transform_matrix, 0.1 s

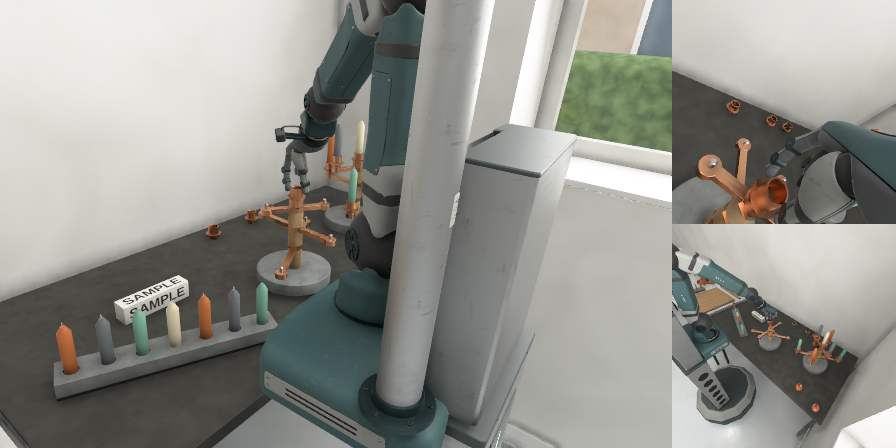R 399 -223 996, 0 0 -100, 81 -58 0, 7, tips -2 31 124, 32 61 125, 7 45 70. Base. Camera -203 561 1342, 49 -78 -40, -83 -55 7
matrix: 0.580 0.815 -0.003 0.399 0.815 -0.580 0.002 -0.223 0.000 -0.003 -1.000 0.996; gripper: 0.007; thumb: -0.002 0.031 0.124; index: 0.032 0.061 0.125; middle: 0.007 0.045 0.070
base: 0.000 0.000 0.000

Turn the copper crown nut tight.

gripper: 0.000; thumb: 0.005 0.038 0.124; index: 0.027 0.054 0.124; middle: 0.007 0.045 0.069
